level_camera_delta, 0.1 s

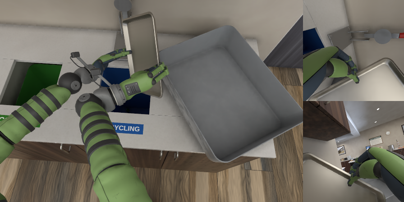R 27 591 384, 52 43 74, 79 -56 -23, 2, tips 14 33 147, 22 51 143, 7 49 145. L -85 695 517, 94 -14 32, 14 -69 -71, 1, tips 15 -37 146, 22 -54 143, 6 -53 144. Camera 1792, 1 91 41, 100 -1 0

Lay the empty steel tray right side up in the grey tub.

R562489496484501521498t502529495i498484492m498487493 L541487484484501522499t505471494i499515493m499516492
